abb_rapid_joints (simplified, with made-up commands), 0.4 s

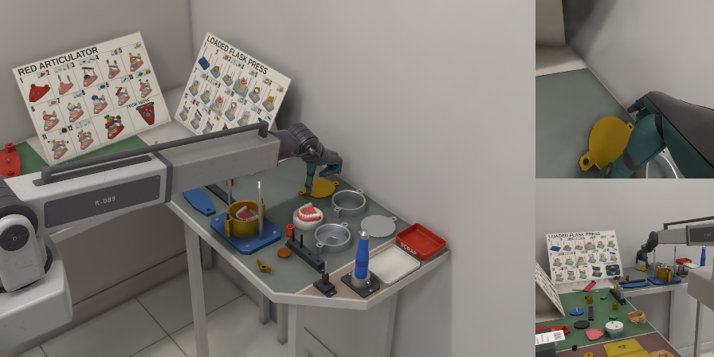R joints -3 80 286 14 -43 -21, 913 94 871, 4 2 -100, 95 30 4, 64, tips 15 -9 122, 16 103 119, 7 36 86, -9 31 78, -18 32 70. Torso joints 695. Base. Camera -122 -1188 2029, 45 68 -57, 83 -56 -1
MoveAbsJ [-3.2,80.4,285.5,13.7,-42.6,-21.0], v10, fine, tool0;
g_MoveTo 63.8;
Set_thumb [15.3,-9.3,122.3];
Set_index [15.6,102.6,118.8];
Set_middle [6.5,36.4,86.3];
Set_ring [-8.7,31.3,78.4];
Set_little [-18.3,32.3,70.0];
Set_torso [694.9];
Set_base [0.0,0.0,0.0];

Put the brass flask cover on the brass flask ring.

MoveAbsJ [-3.2,80.4,285.5,13.7,-42.7,-21.0], v10, fine, tool0;
g_MoveTo 66.9;
Set_thumb [14.2,-19.0,117.9];
Set_index [20.6,91.6,122.8];
Set_middle [6.3,35.9,85.6];
Set_ring [-8.7,31.2,78.0];
Set_little [-18.1,32.7,69.6];
Set_base [0.1,0.0,0.0];
